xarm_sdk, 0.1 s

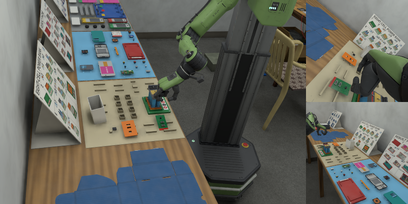R 434 -475 131, -5 -4 -100, 25 -97 2, 9, tips 18 30 107, 18 65 108, 6 43 74, -10 40 66. Base. Camera 1535 -596 922, -81 5 -59, -1 99 10
arm.set_servo_cartesian([434.2, -475.2, 131.1, 178.7, 3.4, 14.5])
arm.set_gripper_position(82)
arm.move_thumb(17.9, 29.7, 106.5)
arm.move_index(17.6, 64.5, 108.3)
arm.move_middle(6.0, 43.4, 74.3)
arm.move_ring(-9.8, 40.2, 66.1)
base.move(0.0, 0.0, 0.0)

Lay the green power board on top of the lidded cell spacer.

arm.set_servo_cartesian([435.1, -474.8, 109.1, 178.5, 3.5, 14.4])
arm.set_gripper_position(83)
arm.move_thumb(17.9, 29.5, 106.6)
arm.move_index(17.5, 64.6, 108.2)
arm.move_middle(6.0, 43.4, 73.9)
arm.move_ring(-9.7, 40.2, 66.2)
